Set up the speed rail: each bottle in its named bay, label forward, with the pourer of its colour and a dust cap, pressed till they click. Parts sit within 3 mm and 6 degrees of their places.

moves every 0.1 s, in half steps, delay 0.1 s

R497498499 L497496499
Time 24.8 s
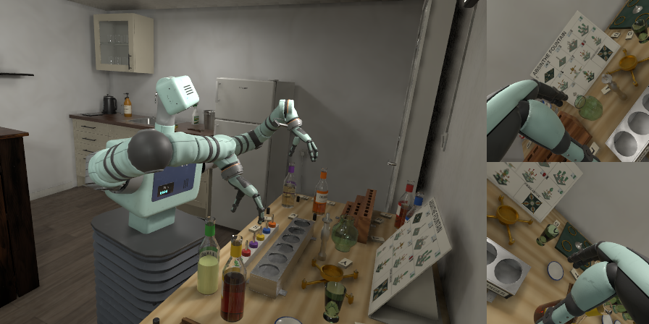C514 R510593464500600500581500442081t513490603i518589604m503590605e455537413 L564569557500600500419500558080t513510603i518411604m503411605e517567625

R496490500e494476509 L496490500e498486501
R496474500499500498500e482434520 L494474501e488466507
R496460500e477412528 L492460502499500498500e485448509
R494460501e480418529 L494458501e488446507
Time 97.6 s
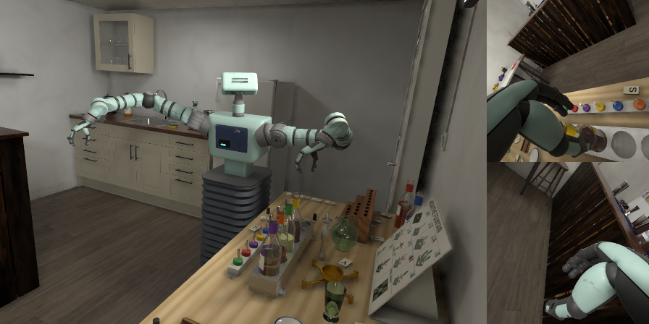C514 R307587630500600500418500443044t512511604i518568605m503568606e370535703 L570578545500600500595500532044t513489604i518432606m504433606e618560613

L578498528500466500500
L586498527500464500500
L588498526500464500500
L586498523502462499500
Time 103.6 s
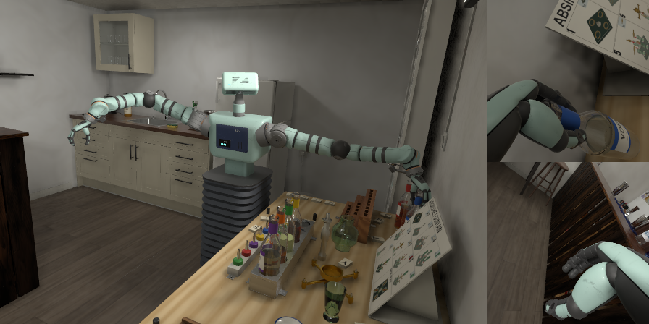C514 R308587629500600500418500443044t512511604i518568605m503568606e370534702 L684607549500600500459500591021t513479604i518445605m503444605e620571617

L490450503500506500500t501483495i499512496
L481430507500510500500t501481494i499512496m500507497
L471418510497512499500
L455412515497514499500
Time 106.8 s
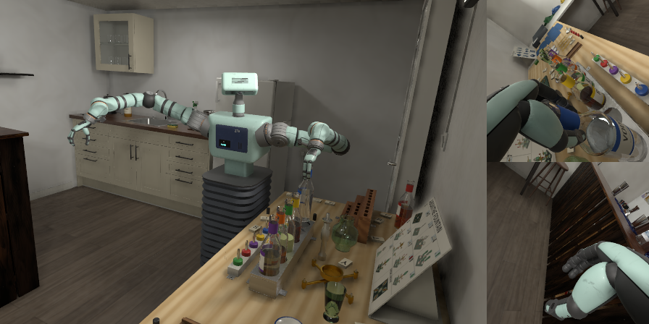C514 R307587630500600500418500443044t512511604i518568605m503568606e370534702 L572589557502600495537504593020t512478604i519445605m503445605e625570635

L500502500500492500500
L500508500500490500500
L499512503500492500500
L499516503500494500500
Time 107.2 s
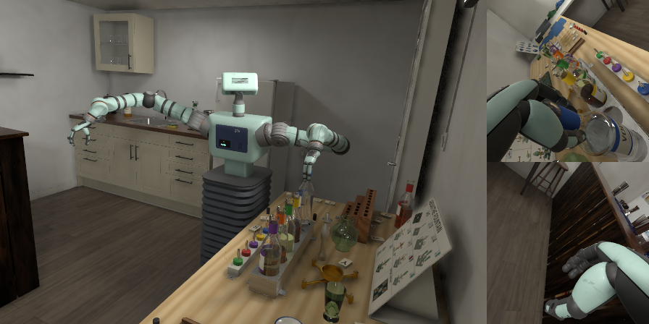C514 R307587629500600500418500443044t512511604i518568605m503568606e370534702 L572592557502600495531504595020t512478604i519445605m503445605e625570635

L499520503
L499528503
L501538502
L501538502
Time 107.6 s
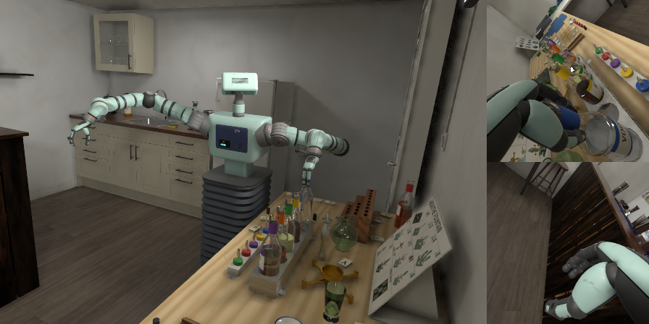C514 R307587630500600500418500443044t512511604i518568605m503568606e370534702 L572600557502600495530504595020t512478604i519445605m503445605e625573636

L501530502
L501520502
L501512502
L499506503t503481494i498513496m501507498
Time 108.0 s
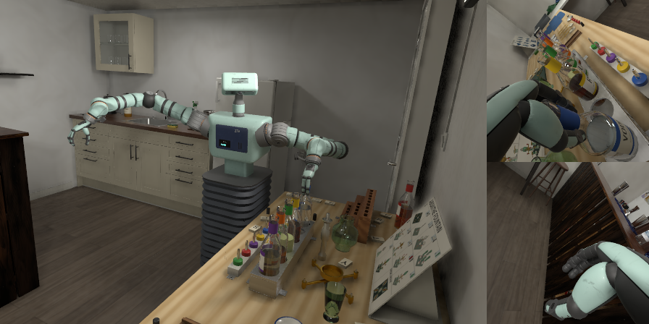C514 R307587629500600500418500443044t512511604i518568605m503568606e370534702 L572606556502600495530504595020t512478604i519445605m503445605e624576637

L500504504
hold
L501496502
L501496502
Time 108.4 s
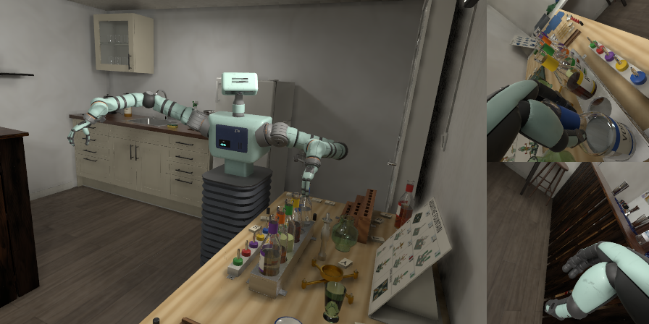C514 R307587630500600500418500443044t512511604i518568605m503568606e370534702 L572607557502600495530504595021t513478604i517445605m503445605e624576637

hold
hold
L501496502500504500500
L501496502500508500500
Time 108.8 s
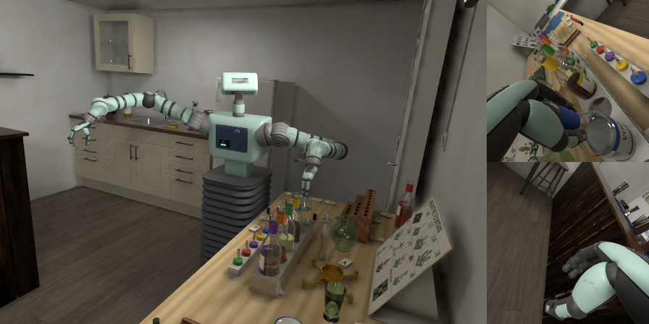C514 R307587630500600500418500443044t512511604i518568605m503568606e370534702 L572607556502600495532504595021t514478604i517445605m503445605e624576637

L499498503500508500500
L501500502500508500500t500485496i500510497m500505498
L502500503t500495499i500503499m500502499
Lt500501500i500499500m500499500
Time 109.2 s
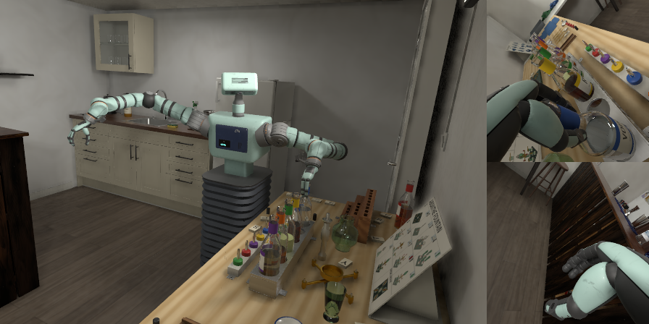C514 R307587630500600500418500443044t512511604i518568605m503568606e370534702 L571607557502600495536504593021t514479604i517444606m503445605e624577638

Lt500501500m500499500
Lt500502500i500499500m500498500
Lt500503500i500498500m500498500
Lt500506500i500494500m500494500
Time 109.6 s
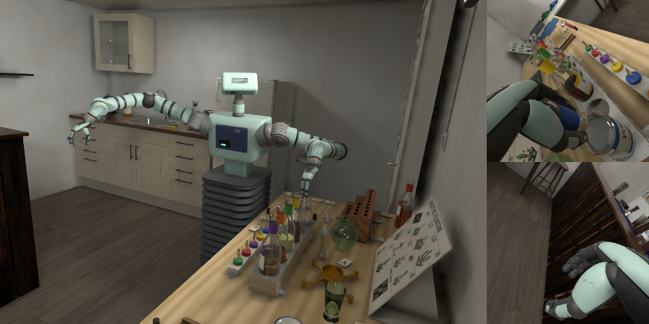C514 R307587630500600500418500443044t512511604i518568605m503568606e370534702 L571608557502600495536504593027t514481604i518441606m503441605e624577638

Lt499509500i500489499m501488499
Lt499507500i500489499m500491500
Li500494499m500495500
Li500499500
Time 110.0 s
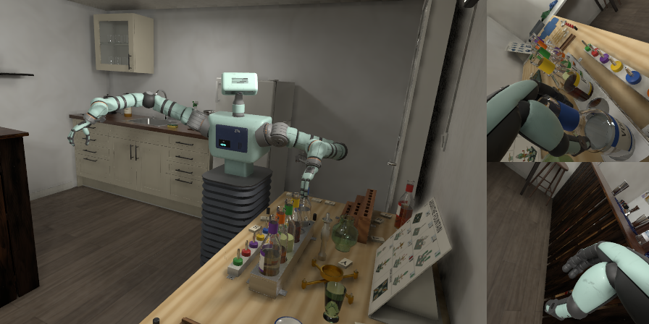C514 R307587630500600500418500443044t512511604i518568605m503568606e370534702 L572608557502600495536504593045t513489604i518430605m503432605e624577638

Li500502500
hold
hold
L501484502
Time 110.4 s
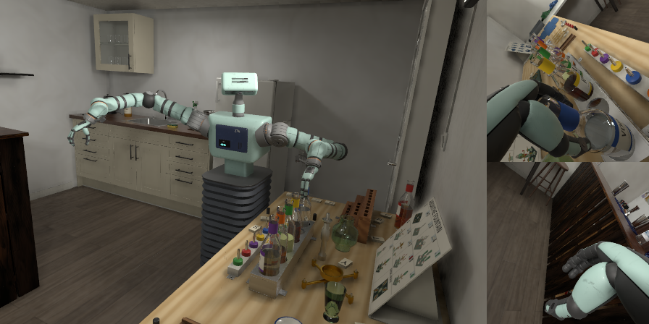C514 R307587630500600500418500443044t512511604i518568605m503568606e370534702 L572608557502600495536504593045t513489604i518432605m503432605e624577638

L501466502
L501446502e501484490
Re498504501 L504430502e502476487
L509428504500498500500e504466491
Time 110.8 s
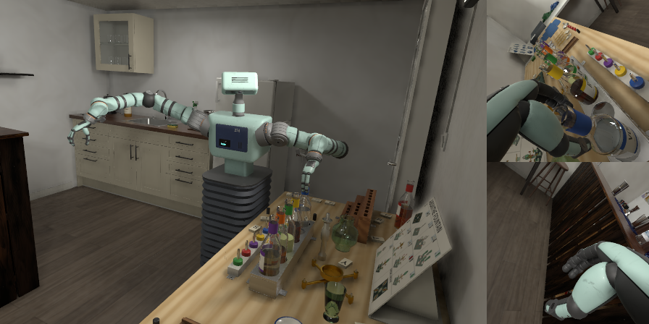C514 R307587629500600500418500443044t512511604i518568605m503568606e370534702 L572597557502600495536504593045t513489604i518432605m503432605e625573636

L518436506500494500500
L540444508500490500500
L568458515501488502500
L588472522501486502500
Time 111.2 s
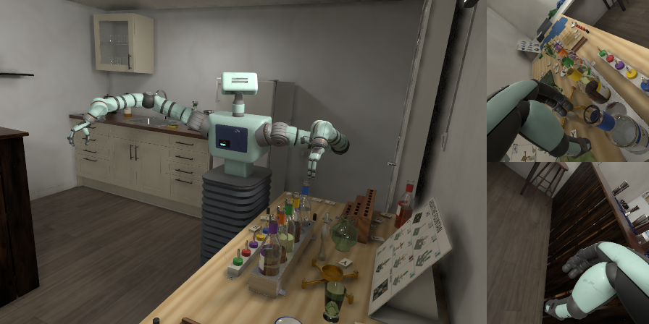C514 R307587629500600500418500443044t512511604i518568605m503568606e370535703 L580585558501600496530504595045t513489604i518432605m503432605e625570639

L600482526501484502500
L604490526500484500500
L604496526500484500500
L603498527502484499500
